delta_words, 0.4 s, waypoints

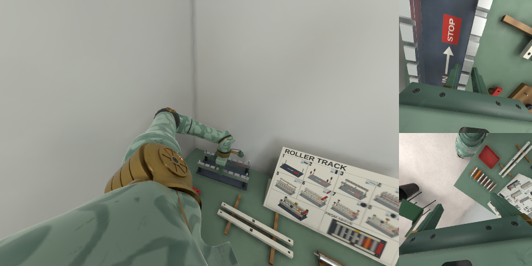R 362 87 -140, 0 100 0, -31 0 95, 110. L 123 568 520, 1 100 0, -41 0 -91, 29. Base. Head 72 32. Camera 1442, 0 53 85, 100 0 0

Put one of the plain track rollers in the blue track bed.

R right 0 L up 9 tipaway 0 B500500500 E500500
